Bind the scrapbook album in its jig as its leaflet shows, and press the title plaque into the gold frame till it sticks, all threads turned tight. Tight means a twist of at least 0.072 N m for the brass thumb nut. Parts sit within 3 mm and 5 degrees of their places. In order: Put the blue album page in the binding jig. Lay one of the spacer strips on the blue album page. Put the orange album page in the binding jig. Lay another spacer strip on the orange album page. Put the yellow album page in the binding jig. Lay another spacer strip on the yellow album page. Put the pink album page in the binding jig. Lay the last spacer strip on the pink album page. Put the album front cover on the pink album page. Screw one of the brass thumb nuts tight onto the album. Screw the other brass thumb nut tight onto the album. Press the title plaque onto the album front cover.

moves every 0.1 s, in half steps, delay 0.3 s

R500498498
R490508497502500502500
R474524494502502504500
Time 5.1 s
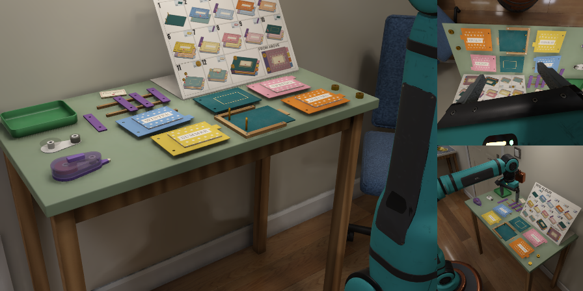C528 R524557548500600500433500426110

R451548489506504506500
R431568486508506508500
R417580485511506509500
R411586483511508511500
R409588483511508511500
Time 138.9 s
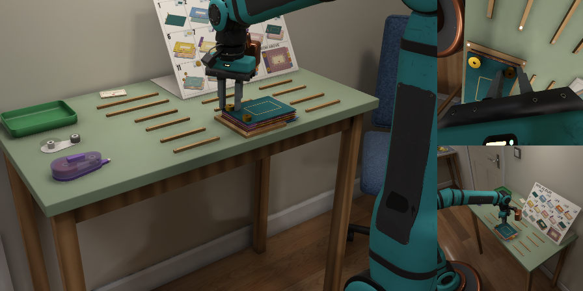C528 R507625539500600500402500521029

R502498498500372502500
R500498500500372502500
R502498498500372500500
R500496498500372500500
R500498498500370500500
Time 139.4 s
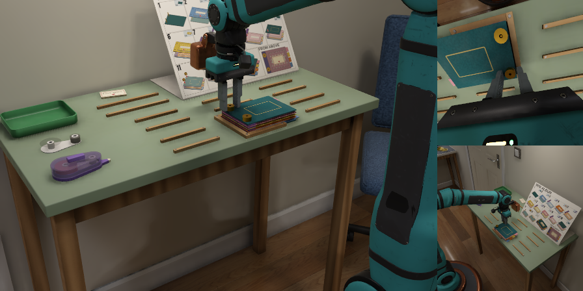C528 R507625539500600500430500428029

R500498500500370500500
R502498500500372500500
R502498498500372500500
R502498498500372500500
R500498498500372500500
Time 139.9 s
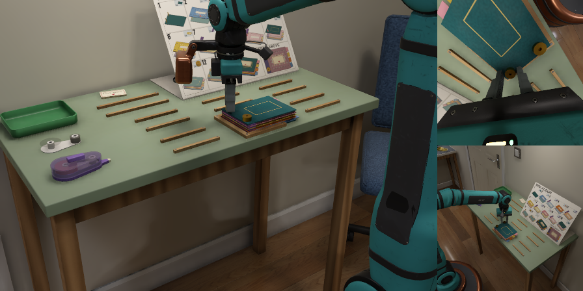C528 R507625539500600500525500403029

R500498498500372500500
R500498498500372500500
R502498498500372498500
R500496500500384498500
R500496500500426500500
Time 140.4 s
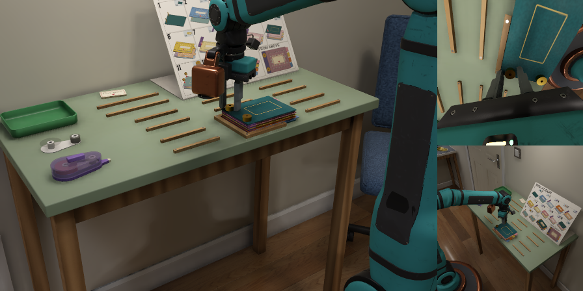C528 R507625539499600500595501470029

R500498498500480500485
R502498498500546500500
R502498498500594500500
R502498498500622500500
R502498498500628500500
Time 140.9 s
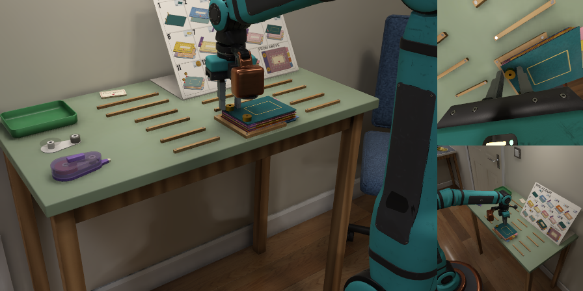C528 R507625539500600500596500528022

R500498498500630500491
R500498498500628500500
R500498498500628500500
R502498498500628500500
R502498498500628502500
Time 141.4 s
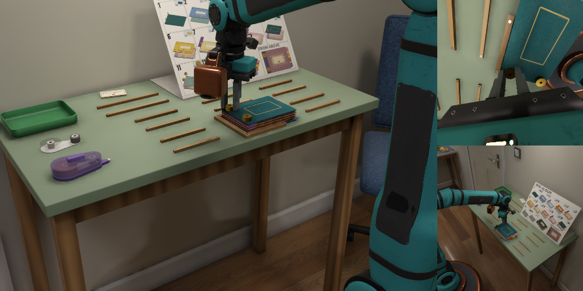C528 R507625539500600500579500438021

R500498498500628502500
R500498498500628500500
R500498498500630500500
R502498498500630500500
R502498498500628500500
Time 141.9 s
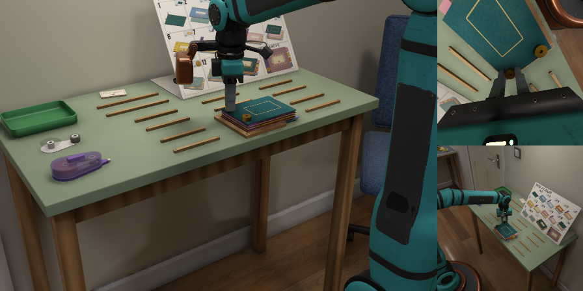C528 R507625539500600500490500401021

R502498500500628500500
R500498498500628500500
R500498498500628500500
R502498498500628500500
R502498500500628500500
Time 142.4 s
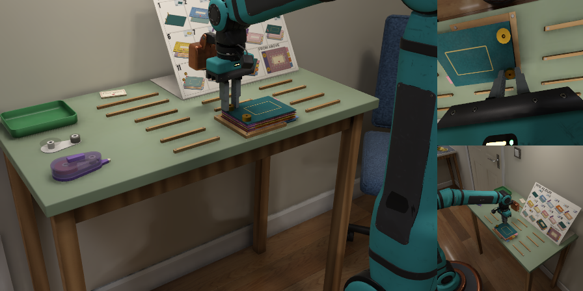C528 R507625539500600500410500457021

R502498500500628500500
R502500500500628500500
R502500500500628500500
R502500498500628500500
R502500498500630500500
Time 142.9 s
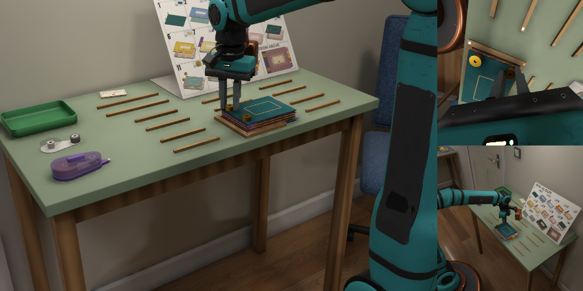C528 R507625539500600500416500554021

R502500498500630500500
R502500498500628500500
R504500498498628500500
R504500498498628500500
R504500498498600500500
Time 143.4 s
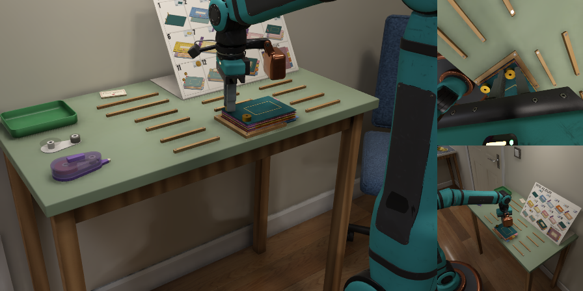C528 R507625539499600500502500600021

R502500498498556498500
hold
hold
R502498498500500500500
R502498498500500500510
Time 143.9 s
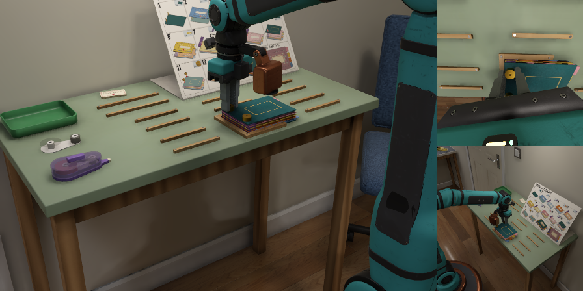C528 R507625539500600500569500572021

R502498498500472500508
R502498498500428500500
R502498498500390500500
R502498498500374500500
R502498498500372500500
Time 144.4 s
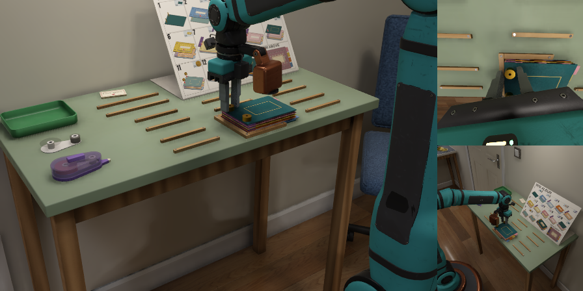C528 R507625539500600500557500582029

R500498498502372500500
R500498498502372500500
R500498498502370500500
R502498498500372500500
R502498498500372500500
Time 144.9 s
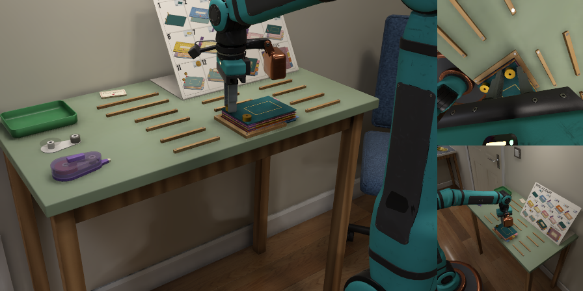C528 R507625539500600500461500592029

R502498498500372500500
R500496498502372502500
R500496498502372502500
R502498498500372500500
R502498498500372500500
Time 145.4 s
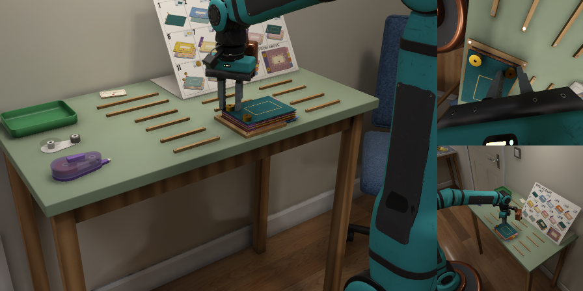C528 R507625539500600500401500515029

R500498500500372500500
R500496498500372502500
R500498498500372500500
R502498498500370500500
R502498500500370500500
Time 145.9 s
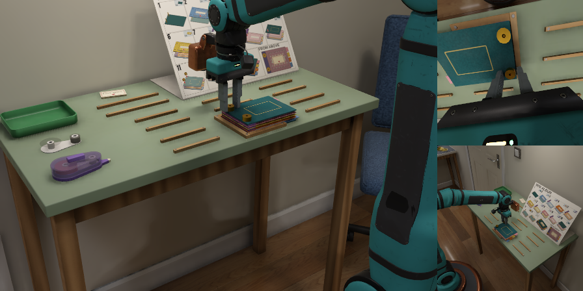C528 R507625539500600500435500424029

R502498500500372500500
R500498498500372500500
R500498498500372500500
R500498498500372500500
R502498498500372500500
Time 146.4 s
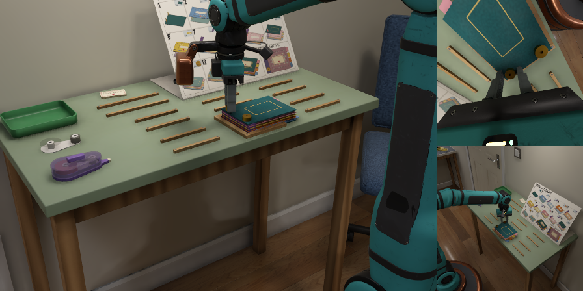C528 R507625539500600500531500405029

R502498498500372500500
R500496498500372500500
R500496500500372500500
R500498500500378498500
R502498498500416498500
